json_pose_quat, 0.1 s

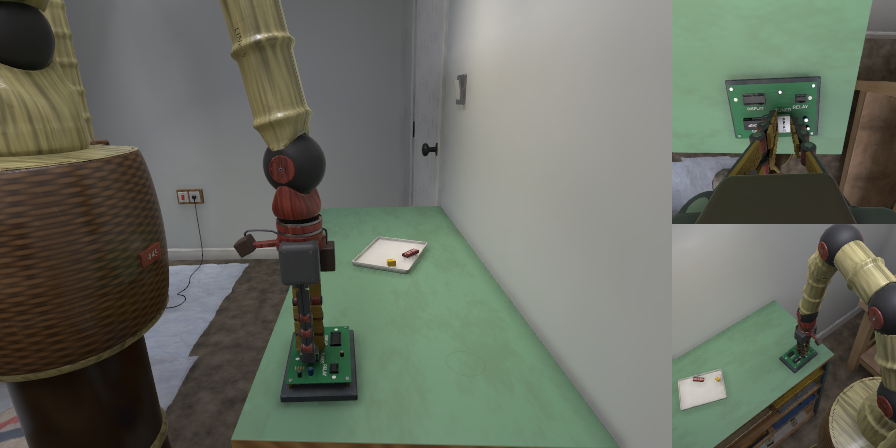R 507 -117 52, 1 0 -100, 8 -100 1, 19. Base. Camera 606 -607 405, -10 95 -31, 100 9 -4
{"arm": {"position": [0.507, -0.117, 0.052], "rotation": [0.002, 0.999, 0.041, 0.003], "gripper": 0.019}, "base": [0.000, 0.000, 0.000]}

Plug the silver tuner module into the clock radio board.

{"arm": {"position": [0.507, -0.116, 0.052], "rotation": [0.002, 0.999, 0.041, 0.001], "gripper": 0.034}}
